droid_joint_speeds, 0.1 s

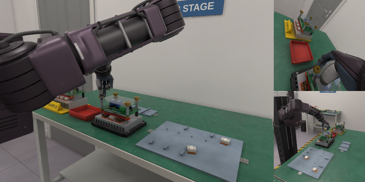R joints 115 25 -113 121 68 -50 70, 441 44 125, 0 -1 -100, 79 62 -1, 25, tips 11 20 104, 20 58 105, 5 58 105, -9 35 50, -18 34 45. Torso joints 565. Base. Camera -59 -476 324, 80 55 -24, 57 -82 2

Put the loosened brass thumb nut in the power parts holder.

[0.36, -0.77, -0.17, -0.13, 0.44, -1.06, 2.19, 0.68, 0.000, 0.000, 0.000, 0.000, 0.000, 0.000, 0.000, 0.000, 0.000, 0.000, 0.000, 0.000, 0.000, 0.000, 0.000, -0.005, 0.000, 0.000, 0.00]
